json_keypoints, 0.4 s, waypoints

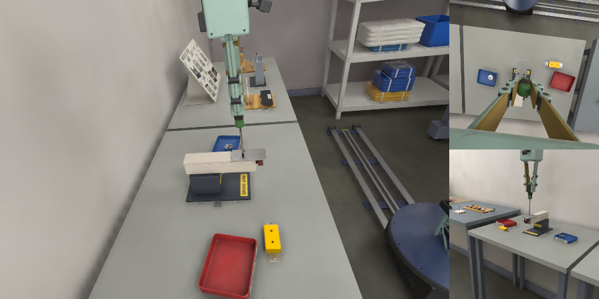R 911 143 304, -1 0 -100, 3 100 0, 30. Camera 882 706 570, 11 -80 -58, -99 -6 -11
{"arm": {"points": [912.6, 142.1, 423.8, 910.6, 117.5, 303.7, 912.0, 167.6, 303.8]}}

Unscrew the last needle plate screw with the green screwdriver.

{"arm": {"points": [911.0, 142.4, 428.8, 909.1, 121.9, 308.7, 912.2, 163.4, 308.8]}}
